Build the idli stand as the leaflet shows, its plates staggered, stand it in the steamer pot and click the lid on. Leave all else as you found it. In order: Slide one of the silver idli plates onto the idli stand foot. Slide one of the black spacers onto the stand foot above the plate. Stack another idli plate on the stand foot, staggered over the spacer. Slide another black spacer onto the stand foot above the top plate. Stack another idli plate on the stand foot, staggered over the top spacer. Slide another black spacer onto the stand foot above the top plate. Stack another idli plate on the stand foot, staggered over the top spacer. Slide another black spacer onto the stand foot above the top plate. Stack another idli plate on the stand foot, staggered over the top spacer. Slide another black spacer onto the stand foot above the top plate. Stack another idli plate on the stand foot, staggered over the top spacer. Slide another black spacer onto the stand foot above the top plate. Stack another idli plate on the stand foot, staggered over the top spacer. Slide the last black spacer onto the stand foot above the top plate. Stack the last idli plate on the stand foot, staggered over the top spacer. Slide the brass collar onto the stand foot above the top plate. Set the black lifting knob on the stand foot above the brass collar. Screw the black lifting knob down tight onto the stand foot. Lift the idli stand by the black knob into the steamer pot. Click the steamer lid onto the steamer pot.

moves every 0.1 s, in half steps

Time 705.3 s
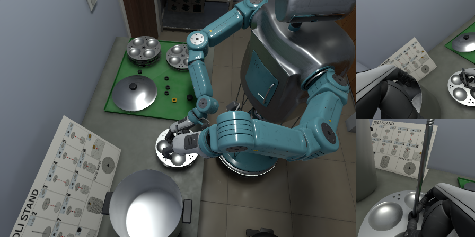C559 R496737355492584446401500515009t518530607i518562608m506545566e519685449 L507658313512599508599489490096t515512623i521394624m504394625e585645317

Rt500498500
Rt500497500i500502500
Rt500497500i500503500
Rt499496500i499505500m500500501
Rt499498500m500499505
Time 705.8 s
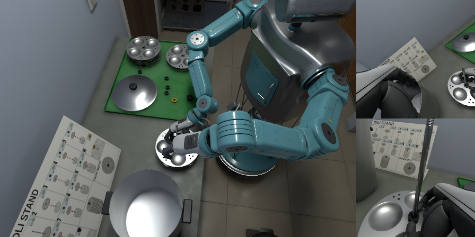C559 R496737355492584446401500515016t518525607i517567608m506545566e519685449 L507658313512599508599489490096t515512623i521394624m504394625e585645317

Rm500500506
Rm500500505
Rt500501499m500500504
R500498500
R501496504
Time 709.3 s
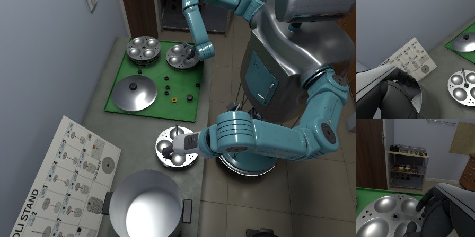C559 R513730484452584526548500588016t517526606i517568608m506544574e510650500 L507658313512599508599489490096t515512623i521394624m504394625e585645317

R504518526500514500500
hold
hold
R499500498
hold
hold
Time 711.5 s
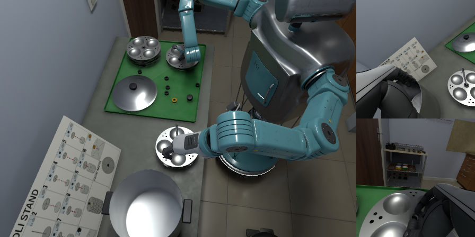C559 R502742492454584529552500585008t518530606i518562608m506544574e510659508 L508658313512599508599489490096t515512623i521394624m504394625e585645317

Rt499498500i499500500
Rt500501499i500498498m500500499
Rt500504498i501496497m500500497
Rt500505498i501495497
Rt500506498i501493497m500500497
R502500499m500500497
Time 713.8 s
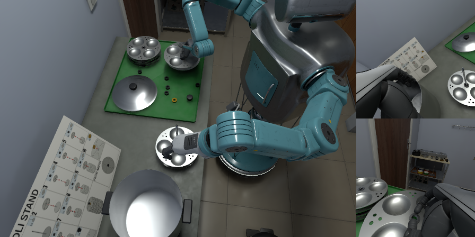C559 R501720470447584510519500598007t518531606i518562609m507545563e512644497 L507658313512599508599489490096t515512623i521394624m504394625e585645317

R496458405500464500500e508464434
R494458405500464500500e518454432
R494458405500464500500e522454437
R494458405498464501500e521466446
R494458405498464501500e517478457
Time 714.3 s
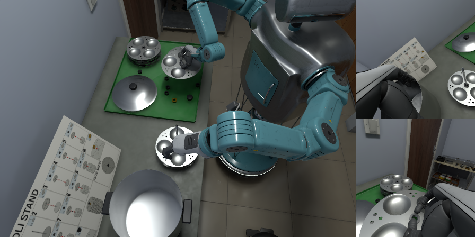C559 R500709444446584493486500599007t518531607i518562608m507545563e516634480 L507658313512599508599489490096t515512623i521394624m504394625e585645317

R494458405500466500500e518480458
R492456404500464500500e519480462
R494456403498464501500
R494456405498464501500
R492456406498464501500
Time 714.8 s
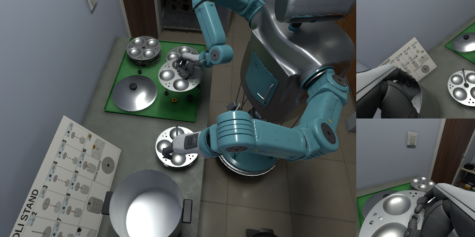C559 R499698418452584476455500589007t518531607i518562608m507545563e521630469 L507658313512599508599489490096t515512623i521394624m504394625e585645317

R492458406500464500500
R494458403500464500500
R493460402498464501500
R493466402498464501500
R490474400498464501500
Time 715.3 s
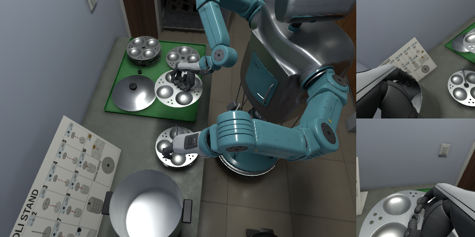C559 R497687391462584462429500570007t518531607i518562608m507545563e525629460 L507658313512599508599489490096t515512623i521394624m504394625e585645317

R491484398498464501500e497534460
R491494396498462501500e487554458
R491504396498464501500e483574457
R490510400498466501500e490578452
R492514417498472501500e496568458
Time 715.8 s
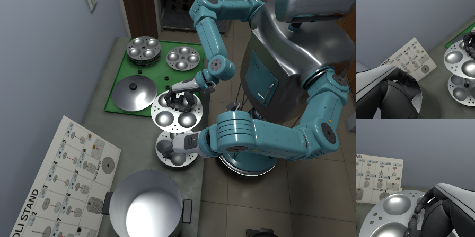C559 R496685363477584452410500543007t518531607i518562608m507545563e523643448 L507658313512599508599489490096t515512623i521394624m504394625e585645317

R493512434498478501500e504546466
R496506463498486501500e505524481
hold
hold
hold
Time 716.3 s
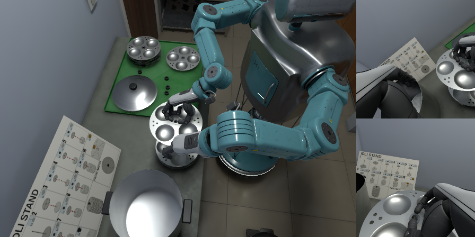C559 R495687354482584449406500533007t518531607i518562608m507545563e524650443 L507658313512599508599489490096t515512623i521394624m504394625e585645317

hold
hold
R503504501500502500500
R503508503
R503516501
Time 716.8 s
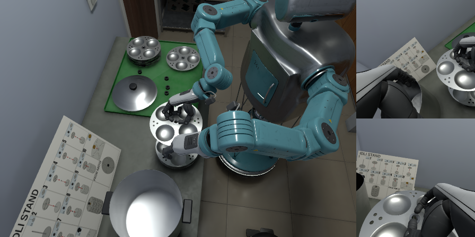C559 R496688354481584449406500534007t518531607i518562608m507545563e524650443 L507658313512599508599489490096t515512623i521394624m504394625e585645317

R501522502e493522499
R500526500e492530497
R500528500e493528499
R500534500
R500542500
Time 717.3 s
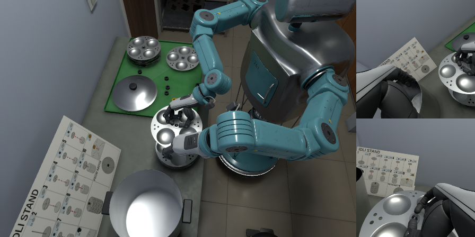C559 R496695354481584449406500534007t518531607i518562608m507545563e522656443 L507658313512599508599489490096t515512623i521394624m504394625e585645317

R500556500
R502572499e493556499
R502586499e494570496
R500594500e497572499
R500590500e502568499
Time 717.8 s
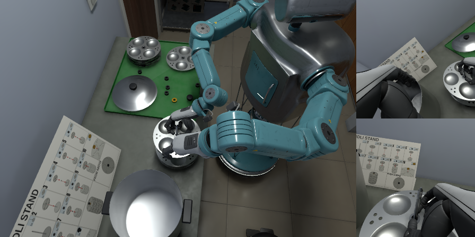C559 R496715354481584449406500534007t518531607i518562608m507545563e521670442 L507658313512599508599489490096t515512623i521394624m504394625e585645317

R501582502e506558498
R501566502e506542498
R500550500e506536500
R500528500
hold
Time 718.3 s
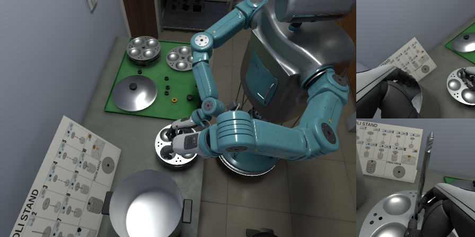C559 R496731354481584449406500534007t518531607i518562608m507545563e523682442 L507658313512599508599489490096t515512623i521394624m504394625e585645317

hold
hold
Rt500504498i501494497
Rt500501499i500498499
Rt500499500i500501500
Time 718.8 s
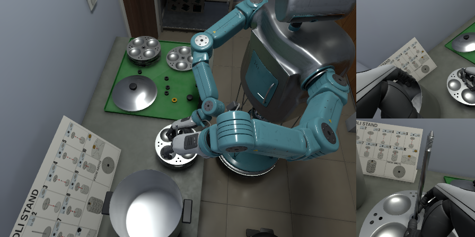C559 R496731354481584449406500534007t518531607i518562608m507545563e523682442 L507658313512599508599489490096t515512623i521394624m504394625e585645317

Rt500498500i500502500
Rt500497500i500502500
Rt499494500i499506499m500499504
Rt499494500i499507499m500500506
Rm500500506
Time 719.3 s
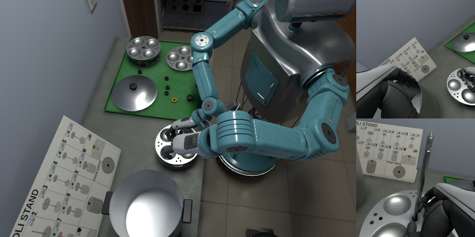C559 R496731354481584449406500534016t517525606i517568608m507544566e522682442 L507658313512599508599489490096t515512623i521394624m504394625e585645317

Rm500500506
Rm500499505
hold
Rm500500502
R501496504
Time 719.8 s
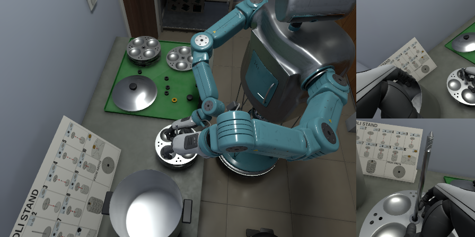C559 R496731355481584449406500534019t517523607i517570607m507543574e522682442 L507658313512599508599489490096t515512623i521394624m504394625e585645317

R510488524
R517480547500502500500
R523474568499508498500
R526472580499512498500
R518478592500514500500e467480558
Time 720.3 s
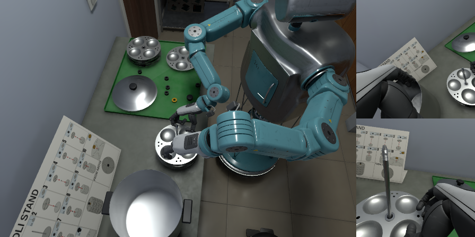C559 R501725370479584449408500539019t517523607i517570607m507544574e516679452 L507658313512599508599489490096t515512623i521394624m504394625e585645317

R506492601502516499500e469476562
R496502607502518499500e471480568
R491508607502518499500e476470568
R489510606502518499500e480454564
R489510606502518499500e486450562
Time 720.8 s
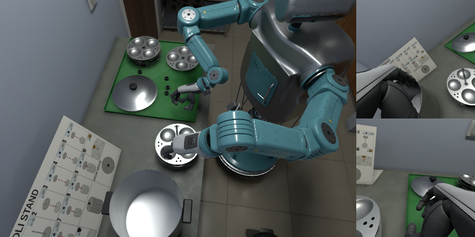C559 R499726398471584453415500553019t517523607i517570607m507544574e508671469 L507658313512599508599489490096t515512623i521394624m504394625e585645317

R487510607502518499500e489458565
R487510607500518500500
R487512607499518498500
R486512605502518499500
R486510605502516499500
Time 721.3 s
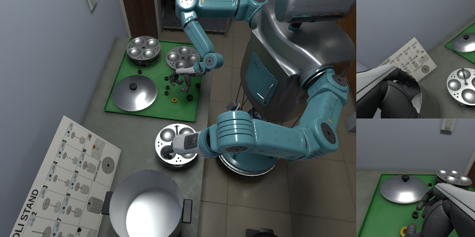C559 R495729427464584459424500566019t517523607i517570607m507544574e506666490 L507658313512599508599489490096t515512623i521394624m504394625e585645317

R488510604502516499500
R488510604500518500500
R488512604500518500500
R488520600502516499500
R490532592502516499500e528508575
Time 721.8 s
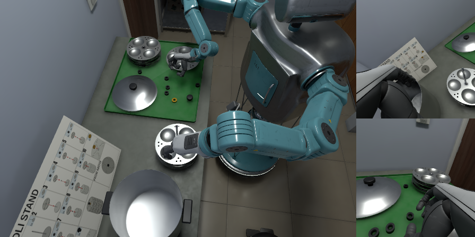C559 R492733454459584464435501576019t517523607i517570607m507544574e511668514 L507658313512599508599489490096t515512623i521394624m504394625e585645317

R491538575500514500500e526516559
R494536554500512500500e521524541
R497522529
R498508512
hold
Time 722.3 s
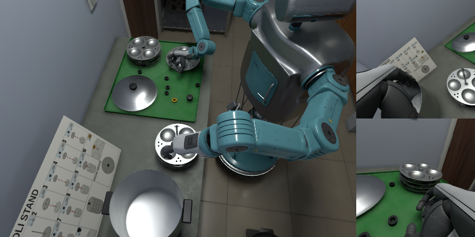C559 R490739464457584467440501580019t517523607i517570607m507544574e516672524 L507658313512599508599489490096t515512623i521394624m504394625e585645317

hold
R477514481
R456528466501500502500
R453534463
R462534470
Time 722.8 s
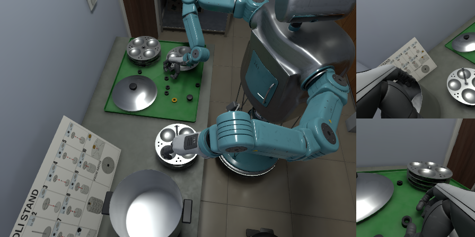C559 R482745458456584468440500580019t517523607i517570607m507544574e513674518 L507658313512599508599489490096t515512623i521394624m504394625e585645317

R477534481
R491530493
R500518500
hold
R500500500
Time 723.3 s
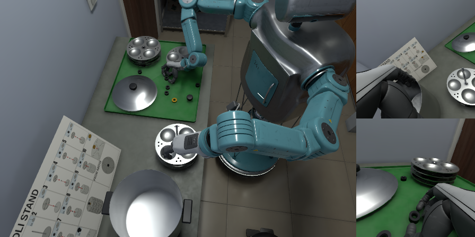C559 R480750457456584468440500580019t517523607i517570607m507544574e512677514 L507658313512599508599489490096t515512623i521394624m504394625e585645317

hold
Rt500503500i500497500
Rt501505500i501495500
hold
Ri500495500
Rt500502500i500495500
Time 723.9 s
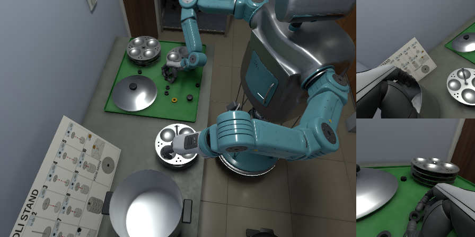C559 R480750457456584467440500580011t518528607i518564608m507544574e512677514 L507658313512599508599489490096t515512623i521394624m504394625e585645317

Ri500495500
Rt500502500i501495500
Rt500499499i500499499
Rt500502498i500498498m500500499
Rt500505497i500496497m500500497
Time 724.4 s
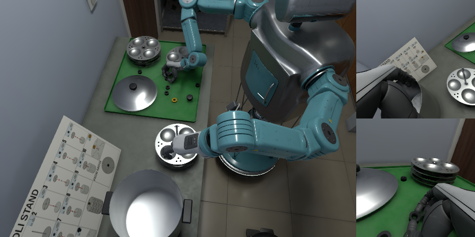C559 R480750457456584467440500580009t517529606i518561607m507544573e512677514 L507658313512599508599489490096t515512623i521394624m504394625e585645317

Ri501495498
Rt500506499i501494498m500500497
R500494500m500500497
R501472497i501493497m500500497
R501450493m500500497
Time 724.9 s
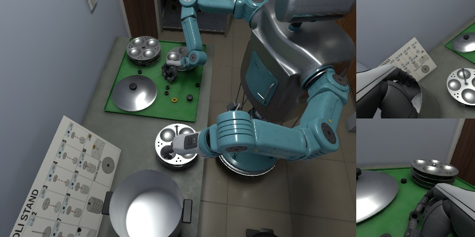C559 R480746456456584467440500580007t518530607i518562608m507544568e512676515 L507658313512599508599489490096t515512623i521394624m504394625e585645317

R505438470500496500500
R507438443500492500500m500500497e485466463
R510440423502488499500
R511442414500486500500m500500497
R512444411500486500500
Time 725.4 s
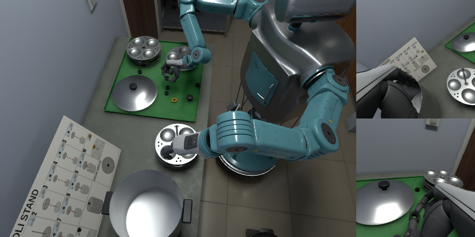C559 R483730439459584464433500574007t518530607i518562608m507544564e509668505 L507658313512599508599489490096t515512623i521394624m504394625e585645317

R512446411500486500500
R511444409500486500500m500501499
R512444411500486500500
R512444411500486500500
R512446411498486501500
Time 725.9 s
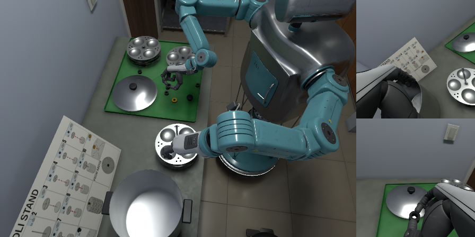C559 R486715415464584459424500565008t518530607i518562608m507545563e507661487 L507658313512599508599489490096t515512623i521394624m504394625e585645317

R512444411498486501500
R512444411500486500500
R512444411500486500500
R512446411500486500500
R512444411498486501500
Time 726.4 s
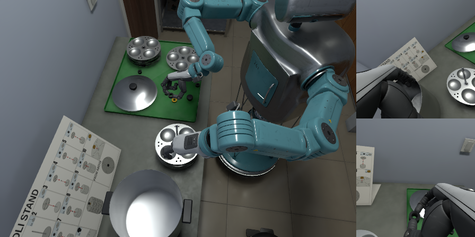C559 R490700391470584455417500555008t518530607i518562608m507545563e510653470 L507658313512599508599489490096t515512623i521394624m504394625e585645317

R512444411498486501500
R511448409498486501500
R512456407500486500500
R512474402500486500500
R513492404498488501500
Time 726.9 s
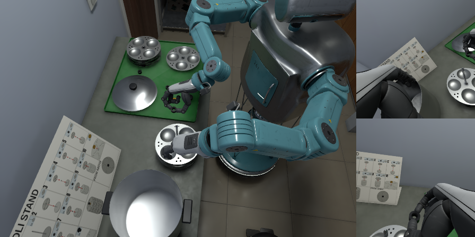C559 R494689366476584452410500545008t518530607i518562608m507545563e519649451 L507658313512599508599489490096t515512623i521394624m504394625e585645317

R510504416498490501500
R508506434498490501500e527524450
R503506464e513522473
R500504489e501514493
hold
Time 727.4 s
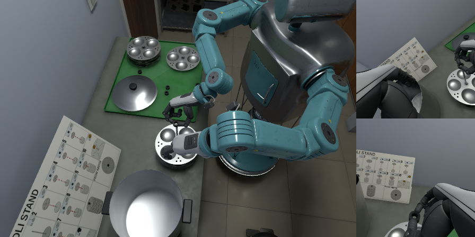C559 R495690354479584450408500540008t518530607i518562608m507545563e525653440 L507658313512599508599489490096t515512623i521394624m504394625e585645317

hold
R501506504
R502510506
R500518504
R499526503
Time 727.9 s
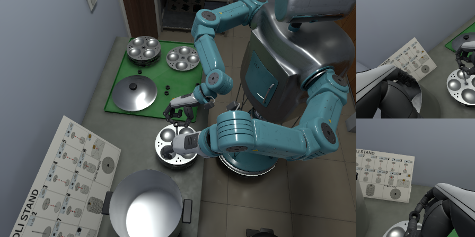C559 R495693355478584450408500540008t518530607i518562608m507545563e524655441 L507658313512599508599489490096t515512623i521394624m504394625e585645317

R500530500
R500534500
R500548500e494540496
R500562500e493552499
R500580500e496554495
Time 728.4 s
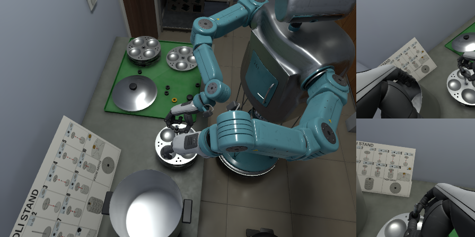C559 R496706355479584450408500540008t518530607i518562608m507545563e523663441 L507658313512599508599489490096t515512623i521394624m504394625e585645317

R498592501e498564494
R498594501e501572497
R500588500e505562496
R500572500e507544495
R498554501e506538498
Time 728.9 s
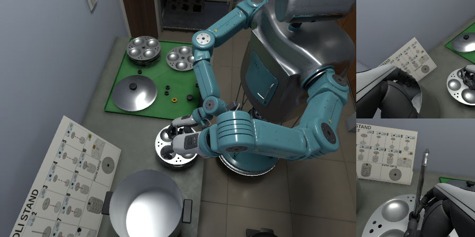C559 R496728355478584450408500540008t517530607i518562608m507545563e523678440 L507658313512599508599489490096t515512623i521394624m504394625e585645317

R498528501e503524501
R498510501
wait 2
Rt501503499i501497499
Rt499500500i500499500
Rt500499500i500501500
